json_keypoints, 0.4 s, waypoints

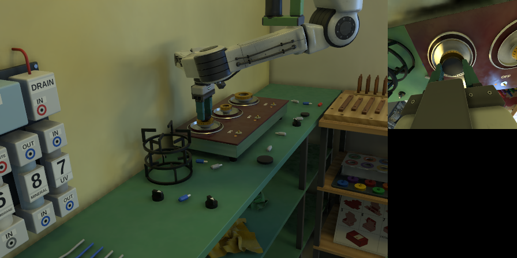R 799 -27 141, 0 0 -100, 0 -100 0, 48. Base. Camera 54 1236 658, 50 -79 -37, -86 -52 -6
{"arm": {"points": [799.4, -27.3, 260.5, 799.2, 6.4, 140.5, 799.2, -61.4, 140.6]}, "base": [0.0, 0.0, 0.000]}

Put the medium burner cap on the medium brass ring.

{"arm": {"points": [799.7, -27.1, 251.8, 799.7, 12.2, 131.7, 799.7, -66.6, 131.8]}, "base": [0.1, 0.0, 0.000]}
